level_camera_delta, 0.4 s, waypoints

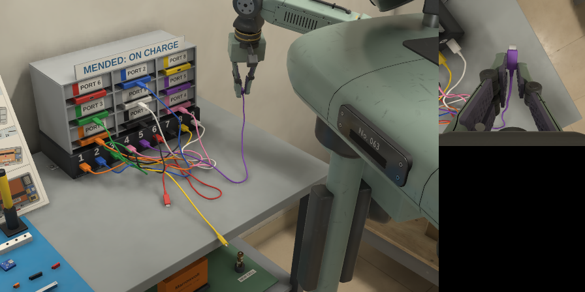R 74 594 1272, -3 98 18, 99 0 15, 12. Base. Camera 737, 1 52 85, 100 -2 0

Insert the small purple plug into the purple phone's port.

R442451444507456496488 B500501500
